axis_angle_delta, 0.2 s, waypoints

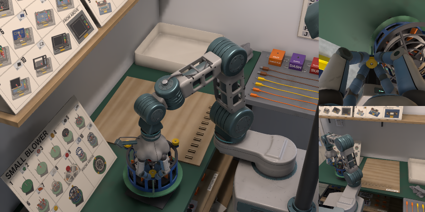R 406 266 1039, 0 0 -100, -33 -94 0, 22, tips 0 -21 157, 20 0 157, 0 20 157, -21 0 158. Base. Camera -26 1258 2218, 29 -71 -64, -93 -36 -2

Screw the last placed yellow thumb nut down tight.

position: 0.0 0.0 0.0; rotation: -0.08 -0.11 -0.99 1.1; gripper: 3.4; thumb: 0.0 -0.7 0.0; index: 0.6 0.0 0.0; middle: 0.0 0.7 -0.1; ring: -0.7 0.0 -0.1
base: 0.0 0.0 0.0
